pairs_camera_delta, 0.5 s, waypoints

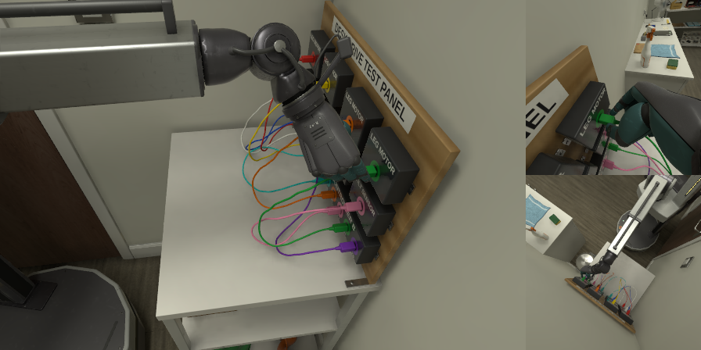R 161 -13 516, 60 36 72, 15 83 -54, 0, tips 11 36 121, 15 67 123, 7 33 70, -8 29 64, -17 31 57. Base. Camera 644, 2 -69 -72

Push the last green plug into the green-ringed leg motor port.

position x=-67 y=-35 z=-26 rotation rx=-4.0 ry=-9.3 rz=-6.9 grip=+10 thumb thumb_x=+4 thumb_y=-9 thumb_z=+1 index index_x=+0 index_y=+3 index_z=+1 middle middle_x=-1 middle_y=+2 middle_z=+13 ring ring_x=-1 ring_y=+1 ring_z=+9 little little_x=+0 little_y=+0 little_z=+11 | base forward=+0 left=+0 turn_left=+0.0
